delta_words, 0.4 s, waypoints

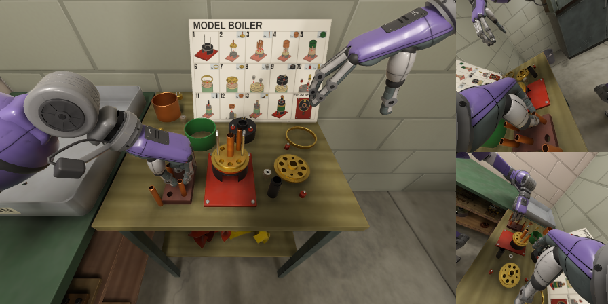R 216 188 286, 0 100 0, -97 0 26, 96, tips 15 -12 123, 21 106 124, 4 106 125, -13 107 122. L -103 333 221, 0 100 0, -97 0 -25, 1, tips 15 -35 125, 16 -59 126, 6 -44 74, -10 -40 65. Base. Head 0 48. Camera 412, 0 74 67, 100 0 0

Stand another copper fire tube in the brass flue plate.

R right 0 L up 15 away 1 ccw 1 close 1t501489497i502510497m500500495r500500495 B500500500
